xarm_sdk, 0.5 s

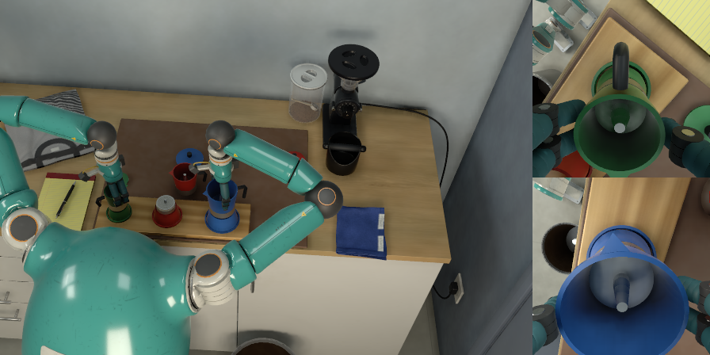R 390 -161 155, 1 0 -100, 88 47 1, 75, tips 0 -47 145, 12 45 146, -12 46 146. L 333 132 119, 0 0 -100, 70 71 0, 49, tips 0 33 144, 12 -33 146, -12 -33 146. Base. Camera -628 -481 1551, 61 12 -78, 24 -97 4
right.set_servo_cartesian([390.0, -161.0, 154.6, 179.5, 0.4, 118.0])
right.set_gripper_position(506)
right.move_thumb(0.0, -46.6, 145.0)
right.move_index(11.5, 45.3, 146.3)
right.move_middle(-11.5, 45.7, 146.3)
left.set_servo_cartesian([333.1, 132.1, 119.0, -180.0, 0.0, 135.6])
left.set_gripper_position(329)
left.move_thumb(0.0, 33.1, 144.5)
left.move_index(11.5, -33.1, 145.7)
left.move_middle(-11.5, -32.5, 145.5)
base.move(0.0, 0.0, 0.0)

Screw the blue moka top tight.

right.set_servo_cartesian([390.9, -161.0, 149.3, 179.8, -0.1, 67.7])
right.set_gripper_position(407)
right.move_thumb(0.0, -12.5, 138.2)
right.move_index(11.5, 18.5, 142.4)
right.move_middle(-11.5, 18.8, 142.4)
left.set_servo_cartesian([332.4, 132.1, 113.5, -179.4, -0.2, 84.8])
left.set_gripper_position(228)
left.move_thumb(0.0, 2.0, 134.5)
left.move_index(11.5, -7.9, 140.0)
left.move_middle(-11.5, -8.4, 139.8)
